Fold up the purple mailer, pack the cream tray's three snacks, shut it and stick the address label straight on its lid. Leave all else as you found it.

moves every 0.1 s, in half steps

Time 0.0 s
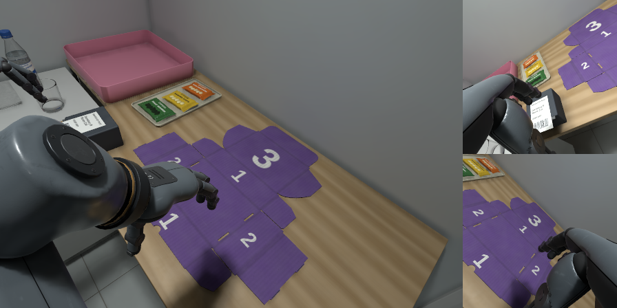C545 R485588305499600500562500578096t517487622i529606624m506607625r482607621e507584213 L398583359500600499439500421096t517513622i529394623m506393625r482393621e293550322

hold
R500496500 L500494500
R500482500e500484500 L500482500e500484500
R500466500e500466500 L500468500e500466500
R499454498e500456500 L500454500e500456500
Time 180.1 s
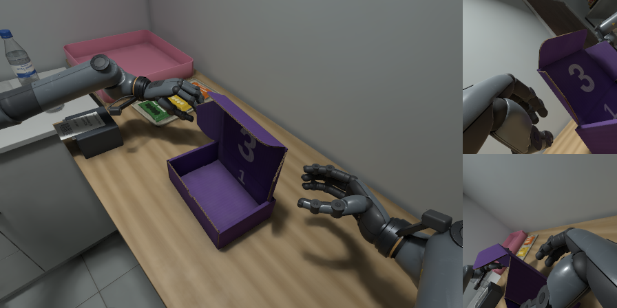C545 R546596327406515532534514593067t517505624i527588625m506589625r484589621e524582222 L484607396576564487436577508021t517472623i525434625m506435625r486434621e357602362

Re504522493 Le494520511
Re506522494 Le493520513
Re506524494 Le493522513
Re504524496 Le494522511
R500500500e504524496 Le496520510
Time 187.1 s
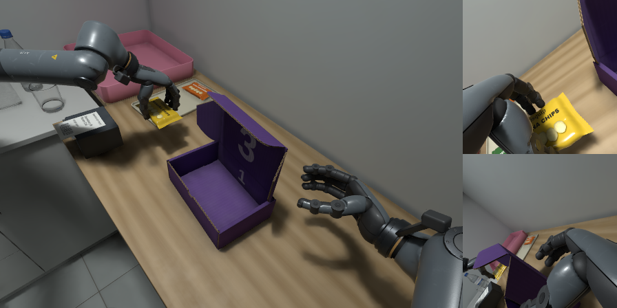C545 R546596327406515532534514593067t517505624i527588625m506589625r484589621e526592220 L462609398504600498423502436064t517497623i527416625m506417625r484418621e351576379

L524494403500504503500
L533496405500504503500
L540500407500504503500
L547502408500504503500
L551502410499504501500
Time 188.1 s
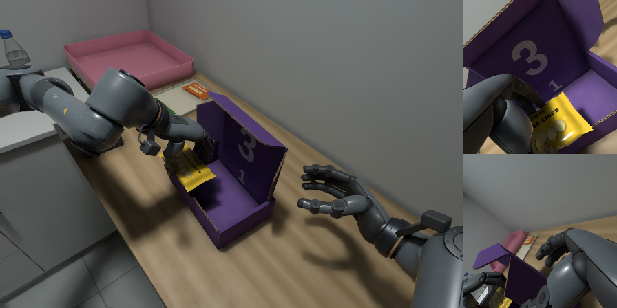C545 R546596327406515532534514593067t517505624i527588625m506589625r484589621e526592219 L488610350500600499419499441064t517497623i527416625m506417625r484418621e393587382

L513500484
L500500500500502497500
hold
hold
hold
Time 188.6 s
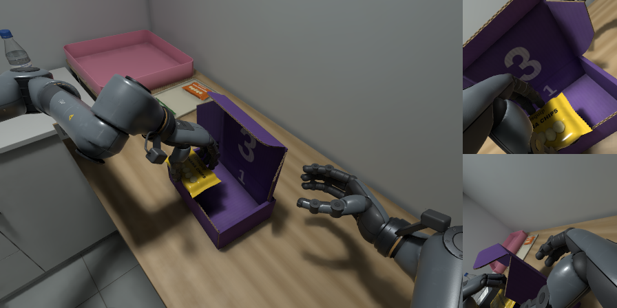C545 R545596327406515532534514593067t517505624i527588625m506589625r484589621e526592220 L490610348501600499419500442064t517497623i527416625m506417625r484418621e396588382

hold
hold
hold
hold
hold
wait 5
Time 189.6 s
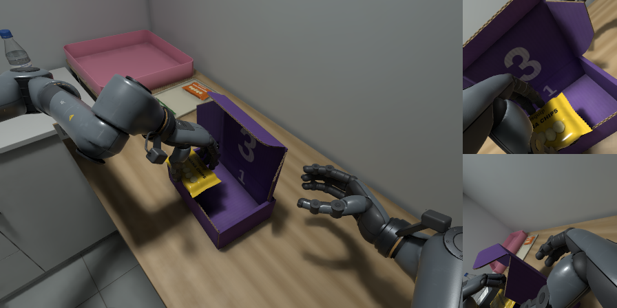C545 R546596327406515532534514593067t517505624i527588625m506589625r484589621e526592219 L490610348501600499419500442064t517497623i527416625m506417625r484418621e395588382

L533508504
L562518509
L565532509
L552544507
L533556507
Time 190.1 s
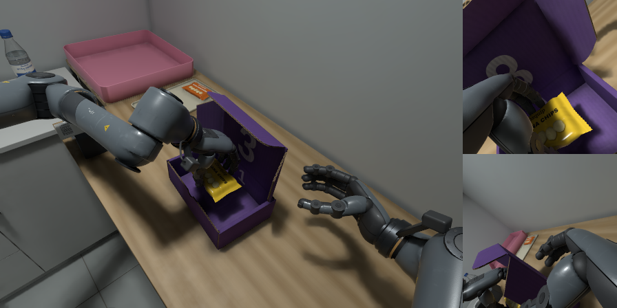C545 R546596327406515532534514593067t517505624i527588625m506589625r484589621e526592219 L503616349500600499419499442064t517497623i527416625m506417625r484418621e404590379

L516568504
L506570503e492524494
L503562503r500501500e492516497
L501550501t500490501i500502500m500501500r500499500e493518496
L500536500t500497501i500496500m500495500r499493500e494516494
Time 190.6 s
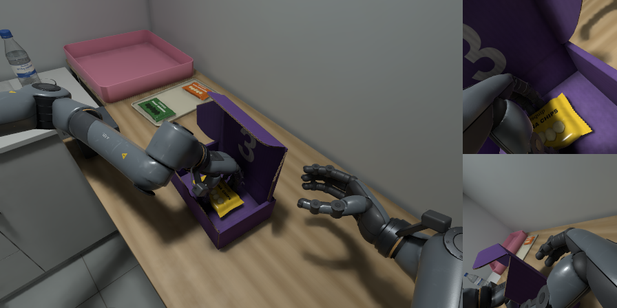C545 R546596327406515532534514593067t517505624i527588625m506589625r484589621e526592219 L505633350500600499419500442064t517497623i527416625m506417625r484417621e403596377

L499520499t500502500i501492500m500491500r499490500
Lt500503500i501493500m500492500
Li500495500
L500498500i500498500
hold
hold
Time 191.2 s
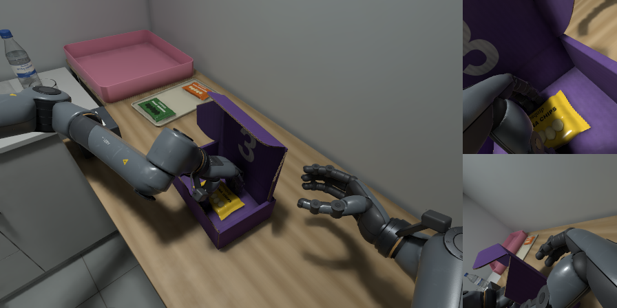C545 R546596327406515532534514593067t517505624i527588625m506589625r484589621e526592219 L505636350501600499419500442076t517499624i528407625m506407625r483407621e403597377

hold
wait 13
L497456500
L496412499
L487400499
L473416498e497464514
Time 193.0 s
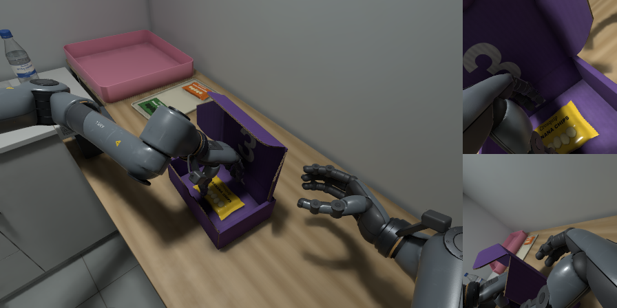C545 R546596327406515532534514593067t517505624i527588625m506589625r484589621e526592219 L504624350501600499419500442076t517499624i528407625m506407625r483407621e404592378

L449436505499498501500e470472518
L428458515499496501500e446482520
L416476527500494500500
L416484538500492500500
L425490552499490501500
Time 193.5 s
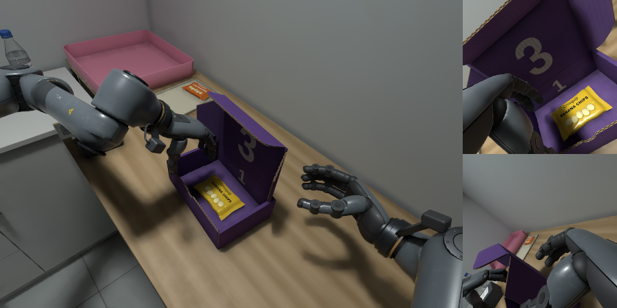C545 R546596327406515532534514593067t517505624i527588625m506589625r484589621e526592220 L485610355501600499421500438076t517499624i528407625m506407625r483407621e388587383

L432494565499490501500
L437496579500490500500
L443496585500490500500t500504500i500497500m500496500r500496500
L447498589500492500500i500496500e417468490
L453498592499492499500
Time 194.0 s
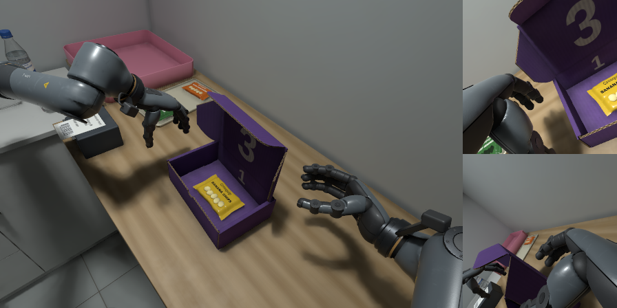C545 R546596327406515532534514593067t517505624i527588625m506589625r484589621e526592219 L469609377502600498427500432082t516503624i528404625m506404625r483404621e363582382

L456498595
L459500595500496497500
L463504593499498496500
L467506592499500496500
L471510590500502497500
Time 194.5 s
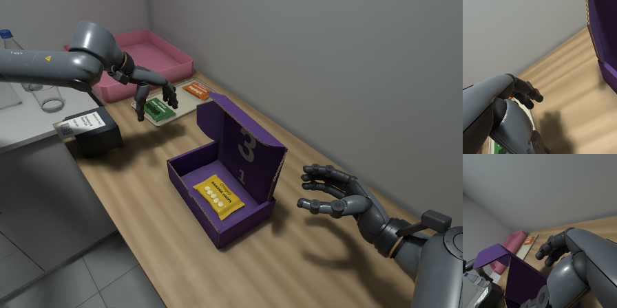C545 R546596327406515532534514593067t517505624i527588625m506589625r484589621e526592219 L458609402505600496429501430084t516503624i528403625m506403625r483404621e348575378

L473512589500502497500
L473516586500500497500
L474518582499500496500
L476520581
L478522578500500497500
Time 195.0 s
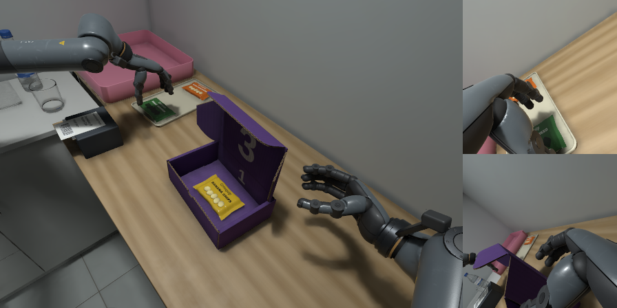C545 R546596327406515532534514593067t517505624i527588625m506589625r484589621e526592219 L451613426508600495428502431084t516503624i528403625m506403625r483404621e346575377

L480526576500502497500
L481526569500502497500e516510507
L487516544
hold
hold
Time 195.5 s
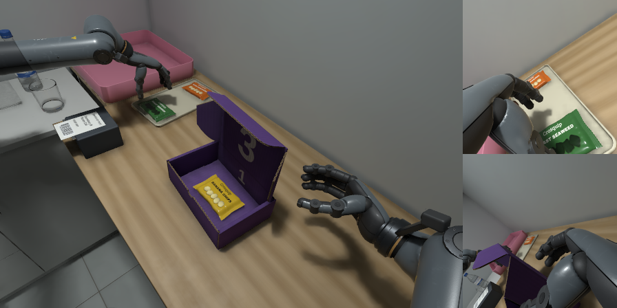C545 R546596327406515532534514593067t517505624i527588625m506589625r484589621e526592219 L448618440510599495427504431084t516503624i528403625m506403625r483404621e349577378

hold
L501532501t500498500i500502500m500502500r500502500
L503564503i500501500m500501500
L503572503t500494501i500503501m500502500
L501560501t500497500i500503500m500504500r500503500
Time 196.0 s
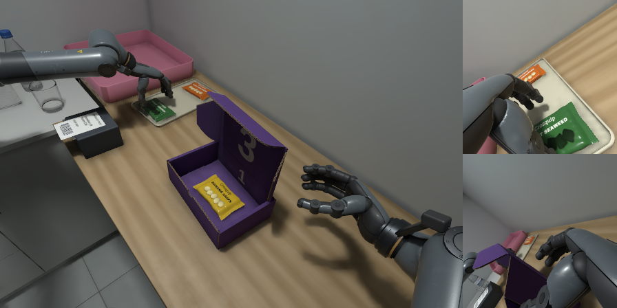C545 R546596327406515532534514593067t517505624i527588625m506589625r484589621e526592219 L448629440510599495428504431080t517501624i528405625m506405625r483405621e349582378

L501548499t500492500i499509500m500510500r501508500
L501532499t500491499i499508499m500512500r501511500
L500518500t500491500i499509500m500512500r501511500
Lt500490500i499510500m500512500r501511500
Lt500501500i499511500m500500499r501511499
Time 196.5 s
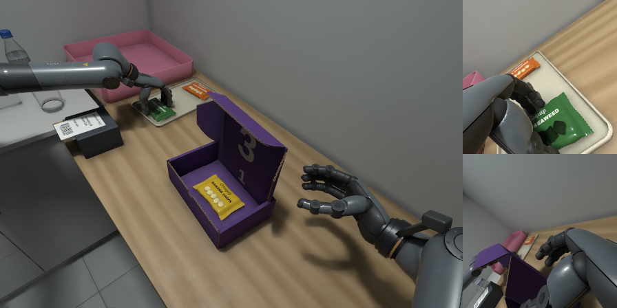C545 R546596327406515532534514593067t517505624i527588625m506589625r484589621e526592219 L449635440510599495428504431063t517496624i527416625m506416625r484416622e350585377

Li499511500m500499500r500499499
Lt500494500i500500499m500501499r500501499
Lt500488501i500500499m500503500r500501500
Lt501484500i500503499m500505499
Lm500504500
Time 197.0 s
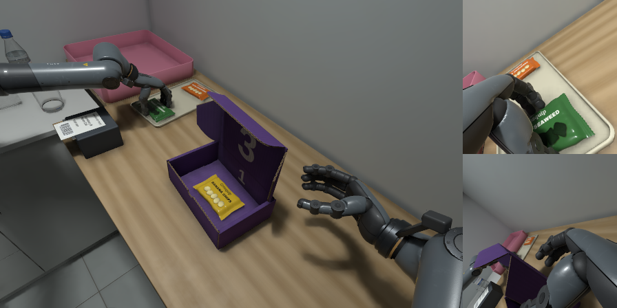C545 R546596327406515532534514593067t517505624i527588625m506589625r484589621e526592219 L449635440510599495428504431064t517497623i527418624m506417624r484417621e350585377

hold
Li500505500r500502500
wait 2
L499486499
L501464496
L509448480t500486500m500505499
L517442458501502501500t500487500i500506499
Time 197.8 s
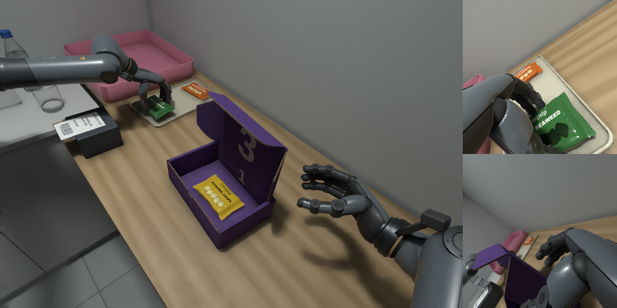C545 R546596327406515532534514593067t517505624i527588625m506589625r484589621e526592220 L449629438510599495428504431057t517492623i527419625m506418624r484418621e349582377

L524442436503504503500t500489500i499507500m500506500
L530444422500504503500t500492500i499506500m500506500r500502500e493472501
L530452420500504503500t500501500i500501500m500501500r500502500
L519474448t500498500i500502500m500504500r500505500
L506492483m500501500r501507500
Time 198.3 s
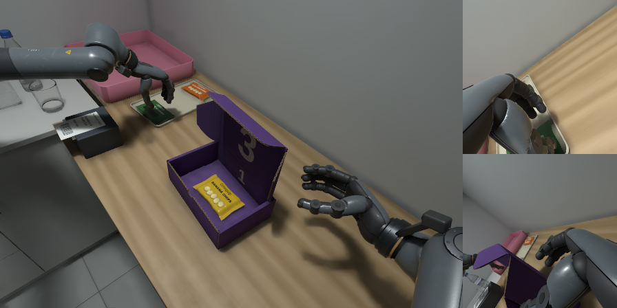C545 R546596327406515532534514593067t517505624i527588625m506589625r484589621e526592219 L456616421507600496425503433039t517481623i526426624m506425624r485422621e348577378

Lt500501500i500499500m500500501r500502500
L499500501500500500500t499500500i500499500m500499500r500503500
Lt500496500i500502500m500501500
Lt500499500i500501500
Lt500498500
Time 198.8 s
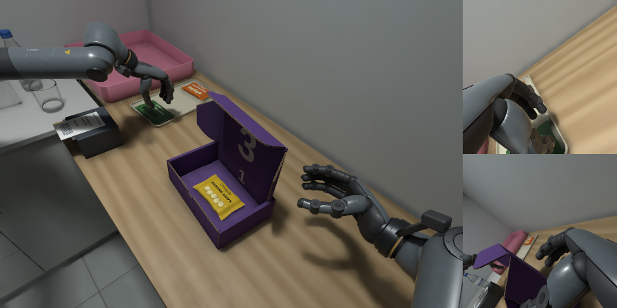C545 R546596327406515532534514593067t517505624i527588625m506589625r484589621e526592219 L456616420507600496425503433035t517478623i526428624m506426624r485427621e348577377

Lt500501500m500501500
hold
hold
hold
hold
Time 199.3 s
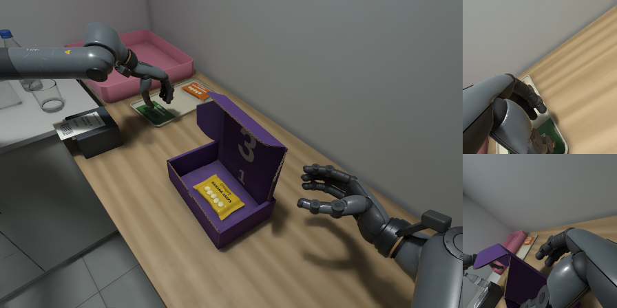C545 R546596327406515532534514593067t517505624i527588625m506589625r484589621e526592219 L456616420507600496425503433036t517479623i526427624m506427624r485427621e348577377

hold
hold
L497504508500498500500t500502500i500498500m500498500r500498500
L494508517500496500500t500508500i501492500m500492500r499492500
L491510523499496499500t500513500i501487500m500487500r499488500
L493510524499496499500t500516500i501484500m500484500r499486500
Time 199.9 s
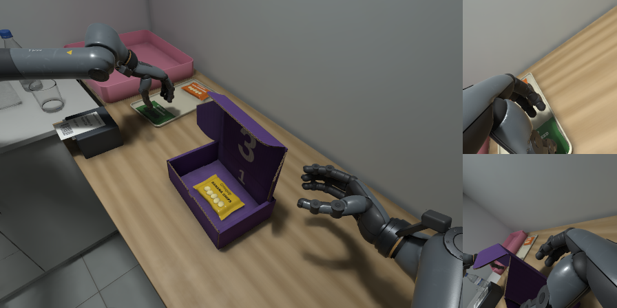C545 R546596327406515532534514593067t517505624i527588625m506589625r484589621e526592219 L455618423507600496427503432046t517484623i526422624m506422624r485422621e348577377

L493510524500496500500t500518500i501484500m500483500r498483500
L493508521500496500500t500514500i501489500m500487500r499486500
L493508521499494499500i501493500
L491510523
L491510523501496499500
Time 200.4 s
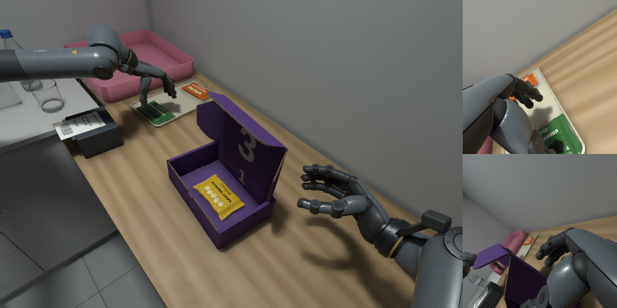C545 R546596327406515532534514593067t517505624i527588625m506589625r484589621e526592219 L453620430509600495430503429088t517506624i528402625m506401624r483401621e348579378

L493508521501494499500
L493508521
L493510521500496500500
L493512521499496499500
L494516520499496499500
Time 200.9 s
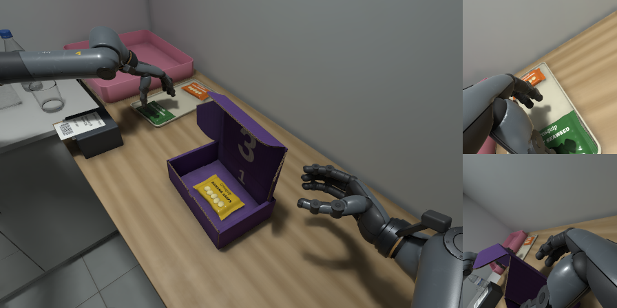C545 R546596327406515532534514593067t517505624i527588625m506589625r484589621e526592219 L451623436510599495433503426088t517506624i528401625m506401624r483401621e349580378

L496532513
L499548504
L501544504
L506530509
L514514514
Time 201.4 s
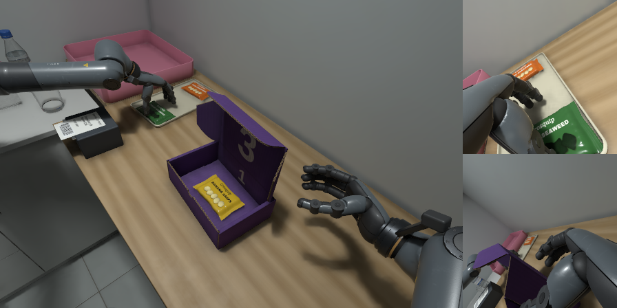C545 R546596327406515532534514593067t517505624i527588625m506589625r484589621e526592219 L451633439510599495434503425088t517506624i528401625m506401624r483401621e351585378

L520502520
L520496520
L515490516
L503478506
L493468493
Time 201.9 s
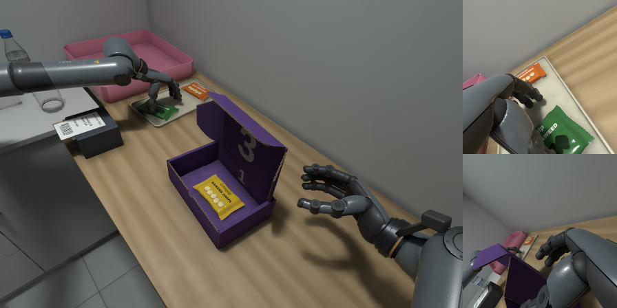C545 R546596327406515532534514593067t517505624i527588625m506589625r484589621e526592219 L455631443510599495434503425088t517506624i528401625m506401624r483401621e356586379

L484464484
L482470482
L489484489
hold
hold
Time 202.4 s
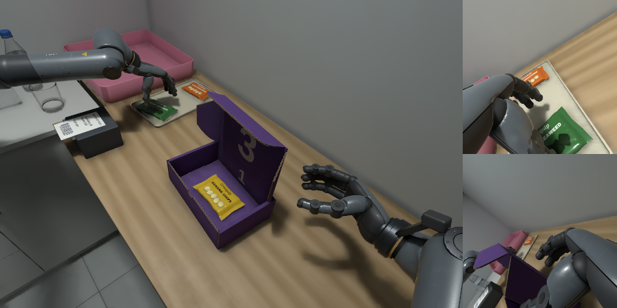C545 R546596327406515532534514593067t517505624i527588625m506589625r484589621e526592219 L452625440510599496434503425088t517506624i528401625m506401624r483401621e352583379

hold
hold
hold
hold
hold
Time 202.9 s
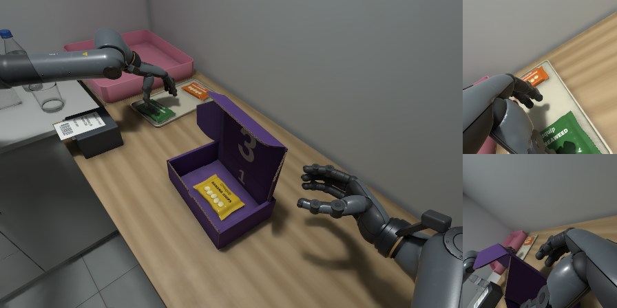C545 R546596327406515532534514593067t517505624i527588625m506589625r484589621e526592219 L452625440510599495434503425088t517506624i528401625m506401624r483401621e352583379

L492524491500494500500t500498500i500502500m500502500r500501500
L482548484500492500500t500495500i500505500m500505500r500504500
L484552487500494500500t500495500
L494540497m500501500r501507500e496508496
L500526500i500502500m500502500r500501500
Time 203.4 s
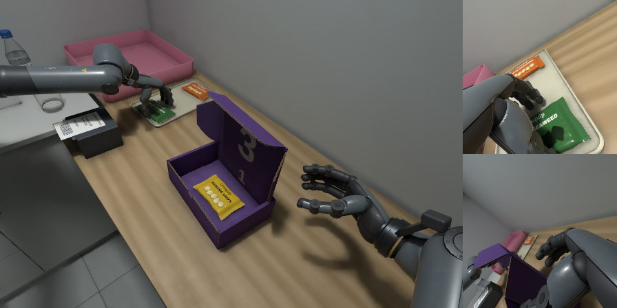C545 R545596327406515532534514593067t517505624i527588625m506589625r484589621e526592219 L449634438511599496437503422080t517502623i528406625m506406624r483406621e349585377

L500520500t500493500i499507500m500507500r500505500
Lt500487500i499512500m500512500r501509500
Lt501486500i499512500m500512500r501511500
L497518503t501485501i499512500m500512500r501511500
Lt501485501i499506500m500511500r501512500
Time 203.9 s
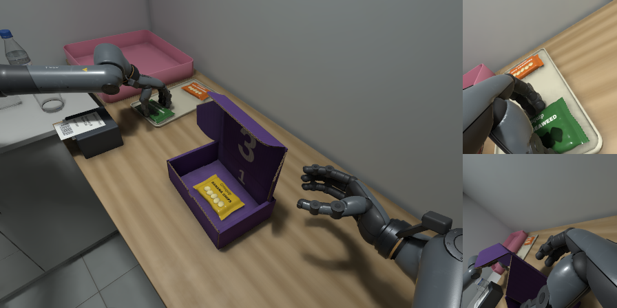C545 R545596327406515532534514593067t517505624i527588625m506589625r484589621e526592220 L449634437509599495437502422062t516498623i526421625m506418625r484419621e350585377

Lt501485501i500505500m500505500r500505500
Lt501497501i500505500m500506500r500506499
Lt501495500i500501499m500502499r500506499
Lt501490501i500502500m500504499
Lt501485500i500503499
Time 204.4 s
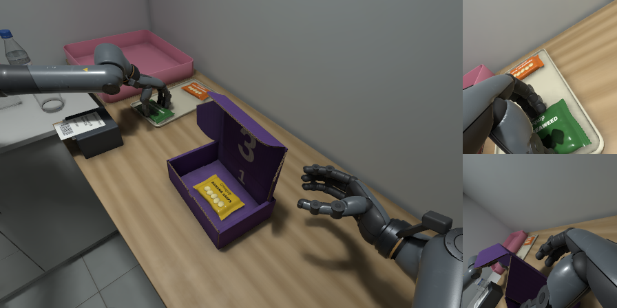C545 R546596327406515532534514593067t517505624i527588625m506589625r484589621e526592219 L450634437510599495437502422059t516499623i526426624m506422625r485426621e350585377

L497518500m500504499
Lr500502500
L499516501i500503500
L499510501t501487500i500499500m500501499r500499500
L500504503t501491501i501492501m500496500r499493500
L506504509t501495501i501488501m500492500r499489499
